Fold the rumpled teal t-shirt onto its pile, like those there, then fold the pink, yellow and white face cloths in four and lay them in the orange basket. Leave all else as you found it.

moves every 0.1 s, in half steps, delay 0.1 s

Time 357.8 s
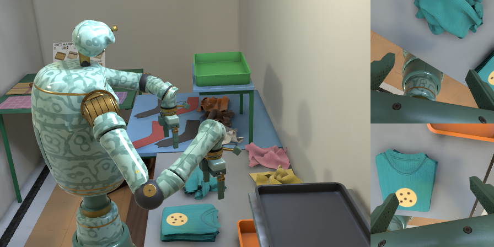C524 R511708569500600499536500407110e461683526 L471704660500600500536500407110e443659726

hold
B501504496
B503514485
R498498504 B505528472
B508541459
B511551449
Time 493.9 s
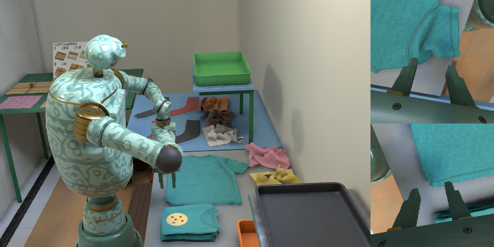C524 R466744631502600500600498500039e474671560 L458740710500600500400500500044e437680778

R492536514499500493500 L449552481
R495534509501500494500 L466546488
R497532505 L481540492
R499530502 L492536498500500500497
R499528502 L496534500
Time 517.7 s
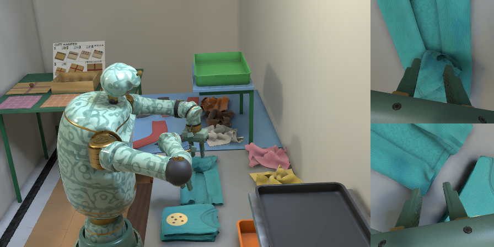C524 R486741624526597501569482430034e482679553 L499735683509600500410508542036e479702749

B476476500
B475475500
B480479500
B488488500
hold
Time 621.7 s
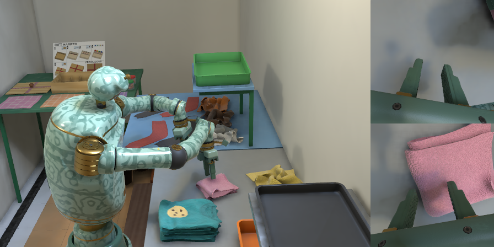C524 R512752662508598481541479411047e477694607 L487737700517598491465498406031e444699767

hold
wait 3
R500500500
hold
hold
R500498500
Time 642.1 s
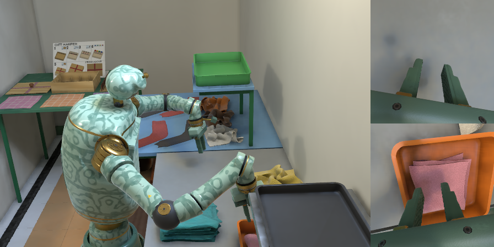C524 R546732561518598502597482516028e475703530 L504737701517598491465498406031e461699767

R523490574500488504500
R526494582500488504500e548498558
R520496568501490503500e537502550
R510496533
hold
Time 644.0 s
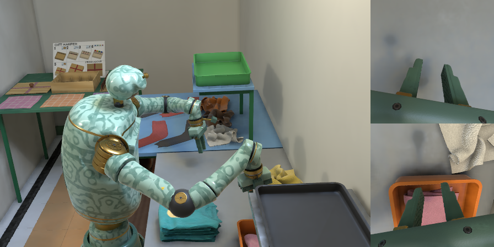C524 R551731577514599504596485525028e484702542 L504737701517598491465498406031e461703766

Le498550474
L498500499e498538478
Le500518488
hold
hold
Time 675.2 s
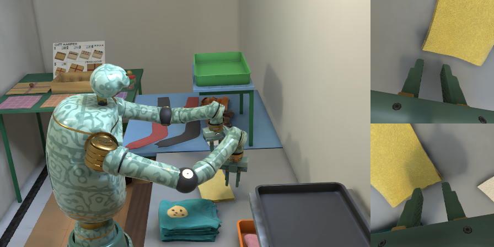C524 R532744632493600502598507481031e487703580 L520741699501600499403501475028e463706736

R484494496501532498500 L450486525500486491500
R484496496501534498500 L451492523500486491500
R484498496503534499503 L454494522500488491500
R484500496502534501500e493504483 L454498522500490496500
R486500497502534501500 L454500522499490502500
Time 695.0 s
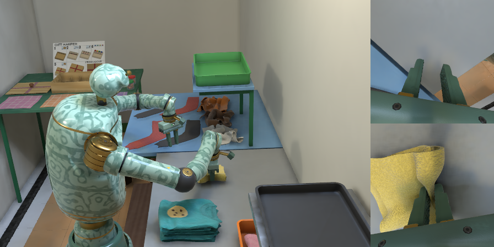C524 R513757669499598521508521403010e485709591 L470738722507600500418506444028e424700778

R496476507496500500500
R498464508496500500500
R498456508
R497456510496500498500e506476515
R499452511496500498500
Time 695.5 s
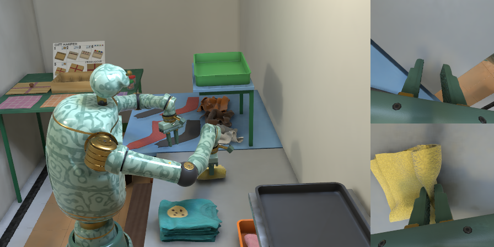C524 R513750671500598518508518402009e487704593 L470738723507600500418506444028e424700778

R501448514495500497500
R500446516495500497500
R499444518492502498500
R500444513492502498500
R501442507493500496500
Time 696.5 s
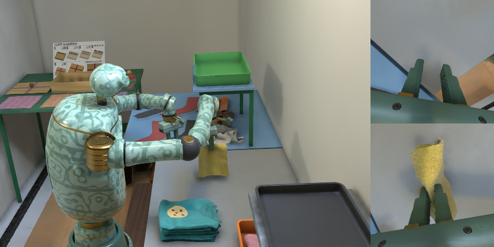C524 R515722673505600507507507400009e490682601 L470738723507600500418506444028e424700778

R523448453494504499500
R515468469496502500500
R504488489
hold
hold
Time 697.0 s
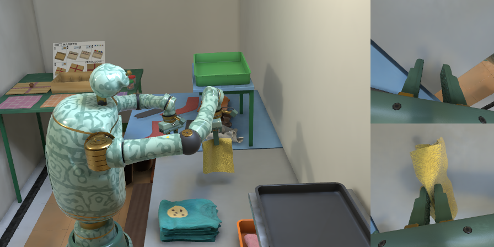C524 R519712664505600504505504400009e491674597 L470738722507600500418506444028e424700778

hold
hold
hold
hold
hold
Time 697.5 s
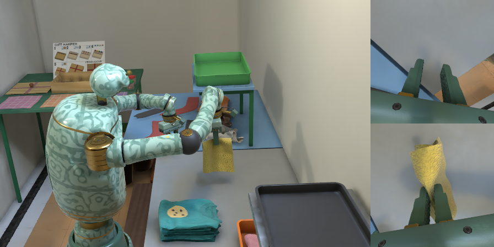C524 R519712665505600504505504400009e491674597 L470738722507600500418506444028e424700778

hold
hold
hold
hold
hold
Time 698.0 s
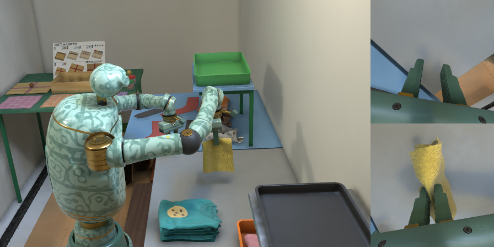C524 R519712665505600504505504400009e491674597 L470738722507600500418506444028e424700778

hold
hold
hold
hold
hold
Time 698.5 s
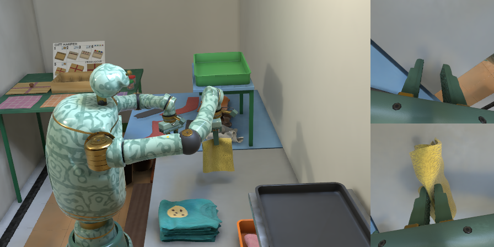C524 R519712665505600504505504400009e491674597 L470738722507600500418506444028e424700778

hold
hold
hold
hold
hold
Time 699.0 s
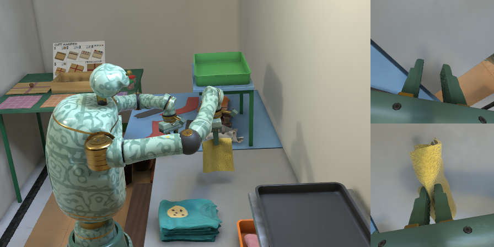C524 R519712665505600504505504400009e491674597 L470738722507600500418506444028e424700778

hold
hold
hold
hold
hold
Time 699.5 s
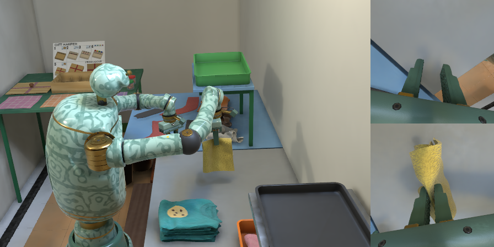C524 R519712665505600504505504400009e491674597 L470738722507600500418506444028e424700778

hold
hold
hold
hold
hold
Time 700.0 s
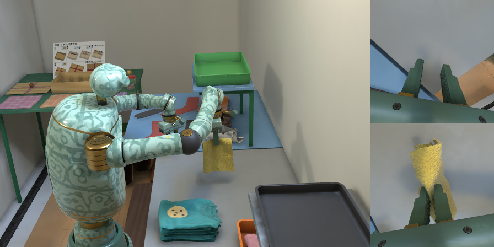C524 R519712665505600504505504400009e491674597 L470738722507600500418506444028e424700778

hold
B502496496
B506488489
B511478482
B515471475
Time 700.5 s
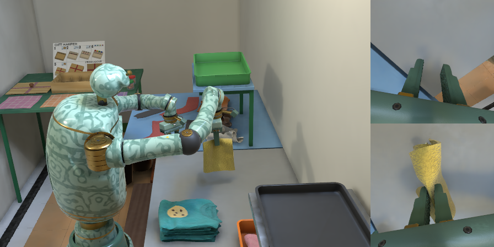C524 R521712659506600503503503400009e492674589 L473738718508600500416506445028e431700772

B518466470
B519463468
B519463469
B517467472
B514473477
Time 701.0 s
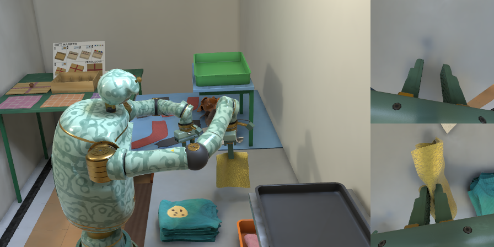C524 R533712629506600503493503400009e497674565 L491738692507600500411506454028e452700753

B510481484
R496498503498502499500 B505491492
hold
hold
hold
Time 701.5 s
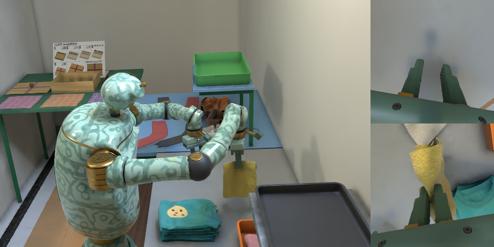C524 R537712614506600502488503401009e498674552 L499738679507600499409506458028e463700742

hold
hold
hold
hold
hold
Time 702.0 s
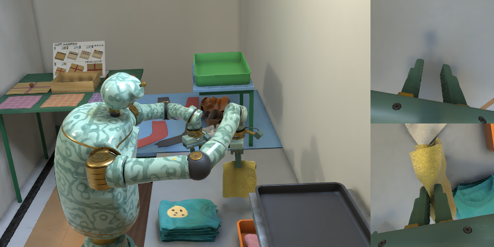C524 R538712614506600502488503401009e498674552 L499738679507600499409506458028e463700742

hold
hold
hold
hold
hold
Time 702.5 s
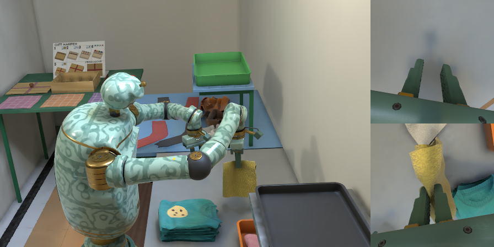C524 R538712614506600502488503401009e498674552 L499738679507600499409506458028e463700742

hold
hold
hold
hold
hold
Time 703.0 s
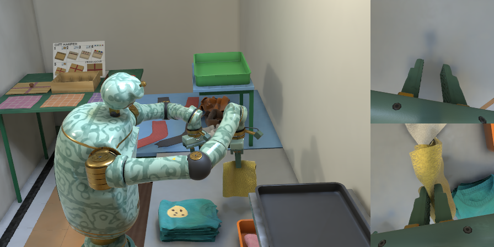C524 R538712614506600502488503401009e498674552 L499738679507600499409506458028e463700742

hold
hold
hold
hold
hold
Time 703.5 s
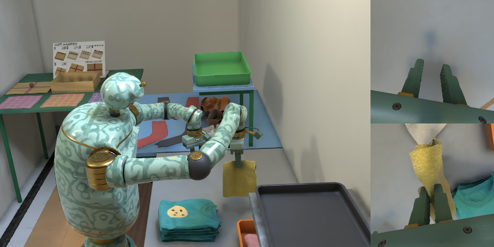C524 R538712614506600502488503401009e498674552 L499738679507600499409506458028e463700742

hold
hold
hold
hold
hold
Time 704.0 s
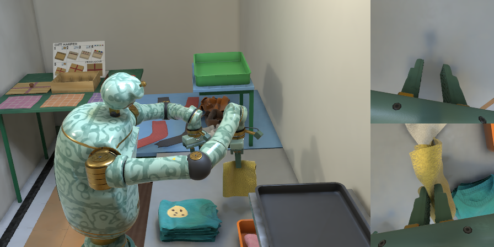C524 R538712614506600502488503401009e498674552 L499738679507600499409506458028e463700742

hold
hold
hold
hold
hold
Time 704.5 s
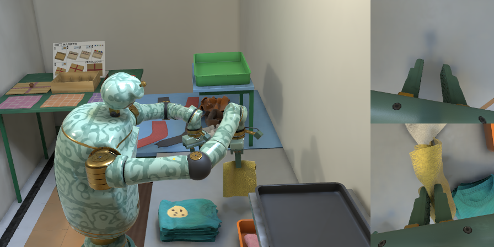C524 R538712614506600502488503401009e498674552 L499738679507600499409506458028e463700742

hold
hold
hold
hold
hold
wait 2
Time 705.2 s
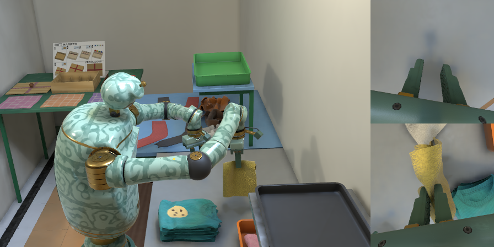C524 R538712614506600502488503401009e498674552 L499738679507600499409506458028e463700742

hold
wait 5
Re502514505
Re501536510
R498500499e502548517
Re500548521
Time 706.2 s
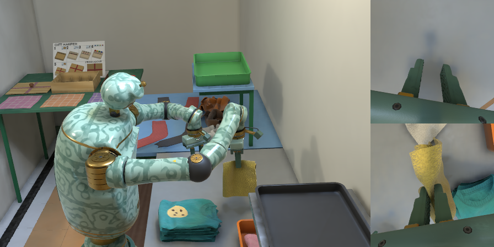C524 R538712614506600502488503401009e498677553 L499738679507600499409506458028e463700742

R498500499e498544524
Re496540523
R498500499e496532523
Re499518515
hold
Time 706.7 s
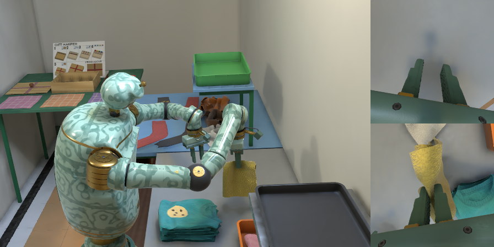C524 R538712614506600503488504401009e498689558 L499738679507600499409506458028e463700742

hold
hold
hold
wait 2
R510496474501516498500e501488473
R519492449502528496500e501478448
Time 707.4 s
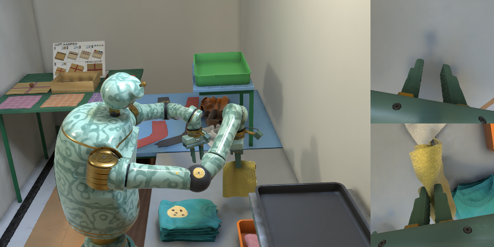C524 R538712612507600502484503401009e498689557 L499738680507600499409506458028e463700742

R524488436504534497500e500472438
R525490438504534497500e498470442
R524490443503534495500e496468445
R524490443503534495500e493476451
R524490440505534496500
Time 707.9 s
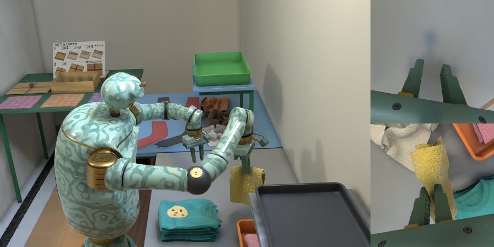C524 R544710597511599502458506410009e497683545 L499738679507600499409506458028e463700742

R524492443505536496500
R523494444503536495500
R523496446503534495500
R523496444503534495500
R524496447503534495500
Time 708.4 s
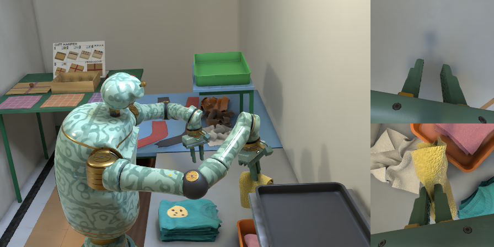C524 R551709582516599501432512428009e495680534 L499738679507600499409506458028e463700742

R524496447505532496500
R523498449506532497500e492508482
R525498450507532495500
R524500452506532494500
R523500453507530495500
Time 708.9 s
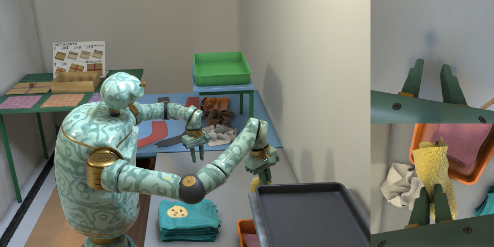C524 R558708568520598501414518451009e493681529 L499738679507600499409506458028e463700742

R523500453507530495500
R523500453507532495500
R523500453507532495500
R524500456507530495500
R524500456507530495500
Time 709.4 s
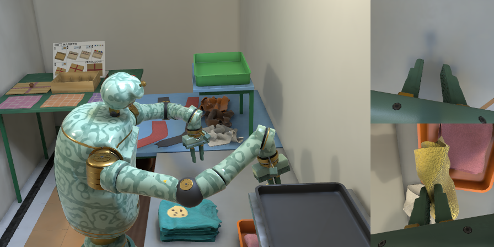C524 R565709556524597501405523478009e491681525 L499738679507600499409506458028e463700742

R524502456506532494500
R521502461506530494500
R512500477505518496500
hold
R499498497
